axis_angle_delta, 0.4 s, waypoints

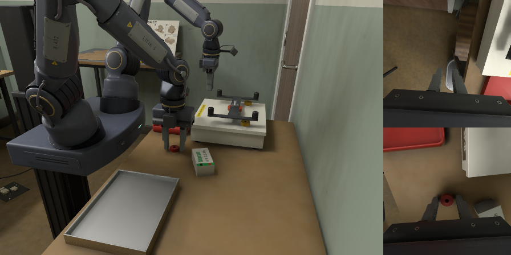R 372 -131 870, 0 0 -100, 100 -3 0, 38. L 412 258 941, 0 0 -100, 0 -100 0, 22. Base. Camera 572 -795 1254, -20 88 -43, 97 22 1

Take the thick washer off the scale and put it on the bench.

right position: 3.7 4.1 9.0; rotation: 0.00 0.00 -1.00 27.2
left position: 0.0 0.0 0.0; rotation: -0.96 -0.26 0.02 0.1
base: 0.0 0.0 0.0
